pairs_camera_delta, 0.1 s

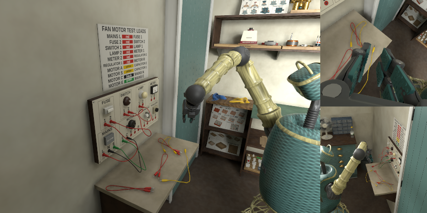R 151 60 1033, -1 49 87, 100 4 -1, 24. Base. Camera 1500, 2 -94 -34

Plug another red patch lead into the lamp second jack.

position x=-1 y=+16 z=+43 rotation rx=-9.2 ry=+17.2 rz=+7.8 grip=+3 | base forward=+0 left=+0 turn_left=+0.0
